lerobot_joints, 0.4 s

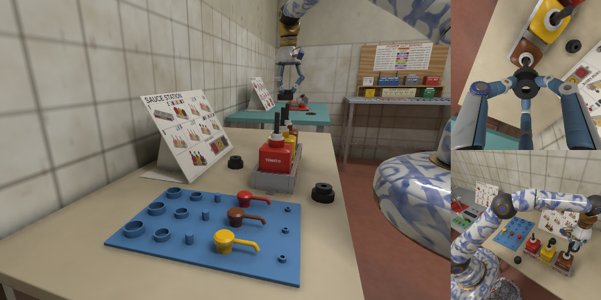R joints 31 47 -34 58 24 81 -64, 459 -426 266, 0 0 -100, 100 8 0, 34, tips 0 -24 146, 21 13 146, -22 13 146. Torso joints 568. Base. Camera 346 524 314, 34 -90 -29, -94 -35 -2
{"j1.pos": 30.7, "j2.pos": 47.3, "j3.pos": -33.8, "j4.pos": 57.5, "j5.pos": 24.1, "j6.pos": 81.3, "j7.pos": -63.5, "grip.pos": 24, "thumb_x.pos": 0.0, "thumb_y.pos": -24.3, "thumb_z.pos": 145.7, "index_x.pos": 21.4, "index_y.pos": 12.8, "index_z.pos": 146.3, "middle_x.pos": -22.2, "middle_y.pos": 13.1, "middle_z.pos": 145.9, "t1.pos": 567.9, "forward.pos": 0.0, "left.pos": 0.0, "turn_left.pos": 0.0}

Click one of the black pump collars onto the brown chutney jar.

{"j1.pos": 27.2, "j2.pos": 45.7, "j3.pos": -35.4, "j4.pos": 69.2, "j5.pos": 26.2, "j6.pos": 72.9, "j7.pos": -66.5, "grip.pos": 14, "thumb_x.pos": 0.0, "thumb_y.pos": 1.6, "thumb_z.pos": 132.0, "index_x.pos": -11.1, "index_y.pos": -7.7, "index_z.pos": 123.3, "middle_x.pos": 10.4, "middle_y.pos": -4.5, "middle_z.pos": 124.9, "t1.pos": 567.9, "forward.pos": -0.1, "left.pos": 0.0, "turn_left.pos": 0.0}
